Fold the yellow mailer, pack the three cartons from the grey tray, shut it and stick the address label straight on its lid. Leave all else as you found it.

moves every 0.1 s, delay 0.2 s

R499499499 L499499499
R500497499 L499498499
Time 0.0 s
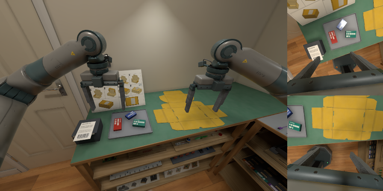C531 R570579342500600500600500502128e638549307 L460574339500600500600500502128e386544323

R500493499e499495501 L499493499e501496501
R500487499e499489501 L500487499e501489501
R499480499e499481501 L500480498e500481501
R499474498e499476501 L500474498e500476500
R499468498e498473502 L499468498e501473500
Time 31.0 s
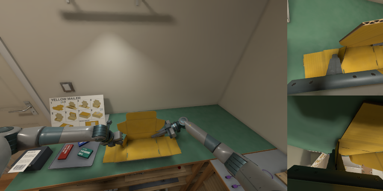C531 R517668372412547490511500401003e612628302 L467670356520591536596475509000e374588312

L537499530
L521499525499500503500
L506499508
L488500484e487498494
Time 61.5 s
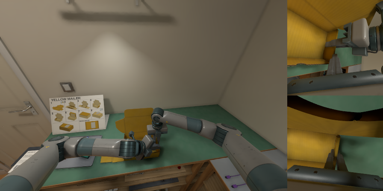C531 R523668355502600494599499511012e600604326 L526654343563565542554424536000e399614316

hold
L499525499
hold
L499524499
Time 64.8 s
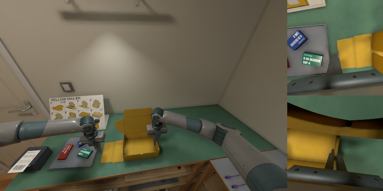C531 R523668355500600493599501512009e601604325 L426670343505600502599494512000e356575296

R501512499 L510501502508501485500
L511499502508501486500
L511497502507501488500
R500513499500501499500 L511494501506501488500
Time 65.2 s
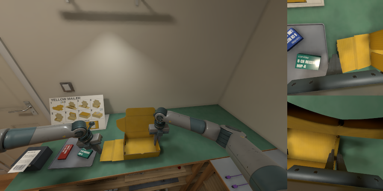C531 R523668356494600493599507512009e603605323 L428672343522597510597477510000e350576288

R500513499500501496500 L514491501504502486500
R500513498501501493500 L516488501503502485500
R500513498501501492500 L519488502502502485500
R500513498500501495500 L521491502501502488500
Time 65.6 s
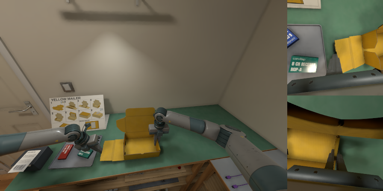C531 R524668356498600493599502512009e601604325 L431670344536592516592462507000e347577281

L524495503501502492500
L523500502500501500500
L521503502499500506514
L520497502499499506508
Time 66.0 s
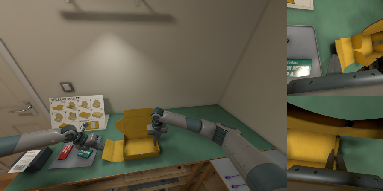C531 R523668356502600494599498512009e599604326 L437667345548586517587450505000e347578281

L519491502499500503517
L516485502500500497500
L519482502501502491528
L516485501502502488500
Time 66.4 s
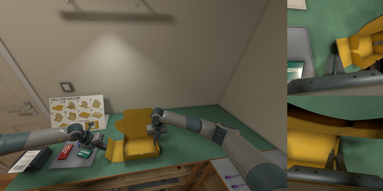C531 R523668356502600494599498512009e599604326 L442666345543589516589455506026e350578286

L516486501502502486520
L520489501502502484500
L524491502502502482513e500508497
L529492503502502485500
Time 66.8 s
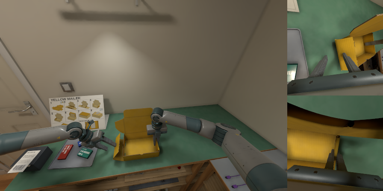C531 R523668356502600494599498512009e599604326 L447661346555582517582444504070e348579283

L532492505502501489496
L533492505501501494500
L531493504500500497492
L529494504500500501500
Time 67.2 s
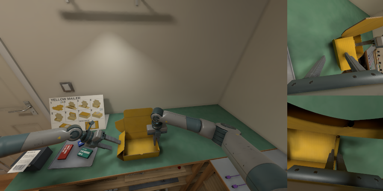C531 R523668356502600494599498512009e599604326 L457658347568571518572431501079e350581285

L529496503499500505490
L528499502498499516500e527500538
L525503502496497526500e540498551
L518507503496495537500e555491565
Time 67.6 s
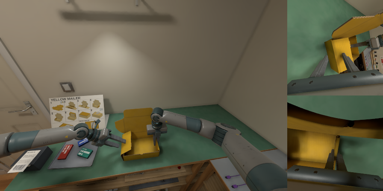C531 R523668356502600494599498512009e599604326 L467656348567572517573432501061e355582294

L511510504496494542493e570484573
L503513503496494543500e579481571
L499514503495495540492
L494517502494496534500
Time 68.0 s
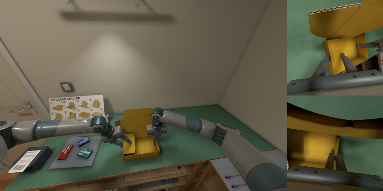C531 R523668356502600494599498512009e599604326 L472658349532594515594467508054e375577316

L493519501492498525489
L490521500490499515500
L492521499489500505490
L490519500488500498490
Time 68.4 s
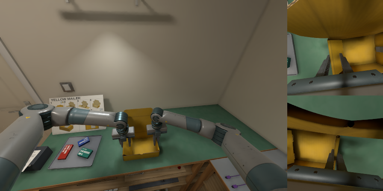C531 R523668356502600494599498512009e598604326 L470663349494600507599505513037e395574329

L492516502490500493490
L492511502493499494490
L493510501496499497490
R501513498 L493510501497499501490
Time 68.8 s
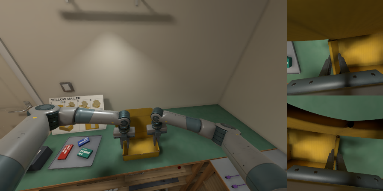C531 R523668356502600494599498511009e598604326 L468667349497600496599504512023e392577327

L494510501498500502490
L494510501498500503491
L496510501498500503492
L497510501498500503494
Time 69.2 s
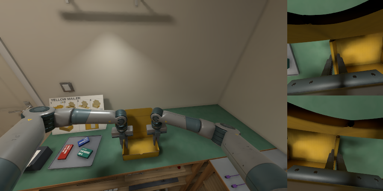C531 R523668356502600494599498511009e598604326 L467667350500600494599501512014e390577327

L499509501499499503495
L498509501499499502495
hold
hold
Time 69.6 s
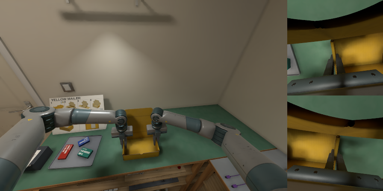C531 R523668356502600494599498511009e599604326 L467667350499600494599501512009e391578327

R500508501500500498515
R499502503500499498511
R499488503
R499464503
R500448500e501467513
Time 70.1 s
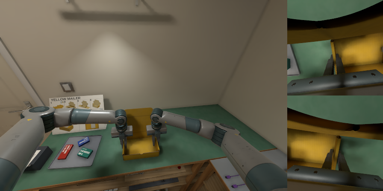C531 R523668356504600494599497512020e598603326 L467667349499600494599501512009e390577326

R496444497500501501494e504461513 L498509499
R474456488504507510500e505478506
R448472477507513521495
R429485468509518529500
